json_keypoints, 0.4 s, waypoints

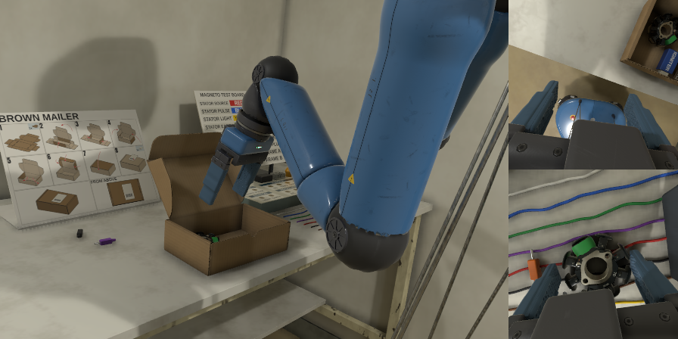R 450 -651 21, 33 -9 -94, -24 -97 0, 94. L 439 48 221, 34 4 -94, -1 -100 -5, 90. Base. Camera -35 731 467, 51 -83 -23, -84 -54 9
{"right": {"points": [410.2, -640.7, 133.7, 463.5, -595.8, 20.7, 436.3, -706.2, 21.2]}, "left": {"points": [397.6, 43.0, 333.5, 438.0, -6.7, 218.1, 439.5, 102.9, 223.6]}, "base": [0.0, 0.0, 0.000]}

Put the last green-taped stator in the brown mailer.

{"right": {"points": [410.2, -640.3, 133.1, 457.7, -618.6, 20.2, 442.0, -682.6, 20.5]}, "left": {"points": [397.6, 43.1, 333.5, 438.0, -6.7, 218.1, 439.5, 103.0, 223.6]}, "base": [0.0, 0.2, 0.000]}
